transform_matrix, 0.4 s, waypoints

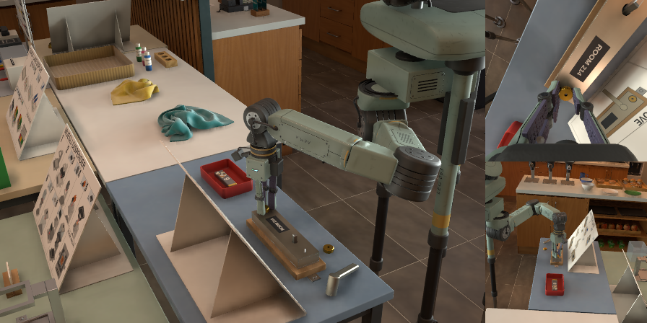R 582 62 868, 0 0 -100, 73 68 1, 23. Base. Camera 951 1171 1621, -24 -85 -47, -95 30 -4
matrix: -0.682 0.731 0.005 0.582 0.731 0.682 0.003 0.062 -0.001 0.006 -1.000 0.868; gripper: 0.023
base: 0.000 0.000 0.000

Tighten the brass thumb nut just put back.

matrix: 0.203 0.979 0.003 0.582 0.979 -0.203 0.000 0.061 0.001 0.003 -1.000 0.868; gripper: 0.015
